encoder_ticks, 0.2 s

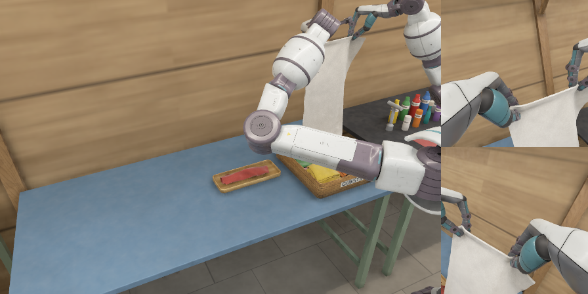R joints 100 26 -27 103 54 -95 38, 760 -74 1454, 28 34 -90, 90 23 37, 0, tips 18 49 153, 31 61 154, 6 63 154. L joints 116 49 -56 110 63 -75 63, 755 125 1438, 36 -38 -85, -92 -1 -38, 0, tips 22 -47 153, 30 -66 155, 7 -60 154. Torso joints 484. Base. Camera -440 1012 1898, 78 -30 -55, -38 -92 -4
3191,2340,1738,3224,2659,967,2477,0,18,49,153,31,61,154,6,63,154,3363,2600,1408,3296,2769,1198,2768,0,22,-47,153,30,-66,155,7,-60,154,484,0,0,2048

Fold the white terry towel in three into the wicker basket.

3191,2340,1737,3225,2659,965,2477,0,26,82,138,29,40,144,7,51,149,3362,2603,1408,3297,2770,1198,2767,0,26,-82,138,29,-41,144,7,-49,148,484,0,-3,2048
